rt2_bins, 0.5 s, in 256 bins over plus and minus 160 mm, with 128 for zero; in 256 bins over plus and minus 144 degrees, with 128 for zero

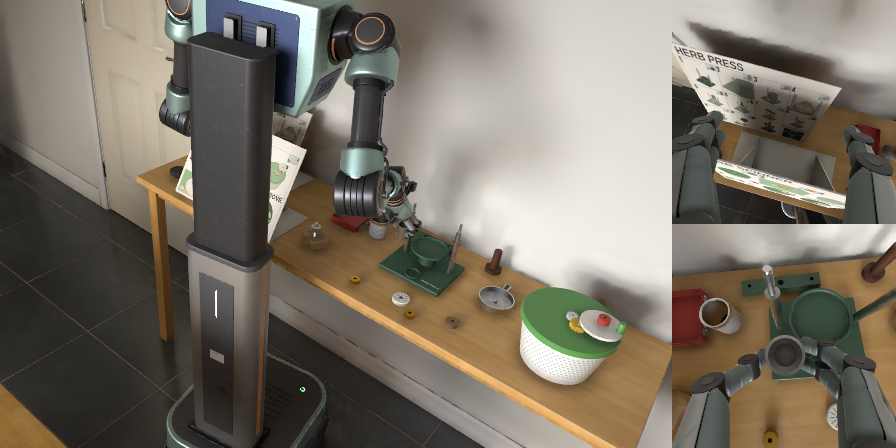R 287 -313 920, 49 -10 -87, -21 -98 0, 30, tips 0 -24 145, 12 24 147, -12 23 146. L 442 261 1161, 50 2 -87, 5 -100 0, 126, tips 0 75 145, 12 -74 147, -12 -74 147. Base. Camera -1114 -701 1862, 77 33 -55, 45 -89 10

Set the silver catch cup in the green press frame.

0 128 127 128 128 128 128 223 128 128 128 128 128 128 128 128 128 128 127 128 128 128 128 0 128 128 128 128 128 128 128 128 128 155 113 119
